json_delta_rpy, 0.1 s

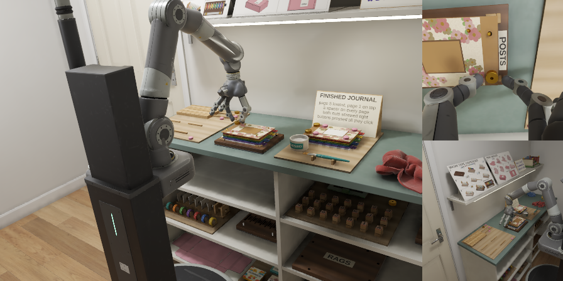R 552 -5 908, 0 0 -100, 12 99 0, 33, tips 0 -30 176, 30 125 157, 0 27 178, -30 125 157. Base. Camera -722 -909 1435, 71 60 -37, 61 -79 -11

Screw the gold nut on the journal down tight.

{"arm": {"rotation": {"roll": -0.1, "pitch": 0.1, "yaw": 9.6}}}
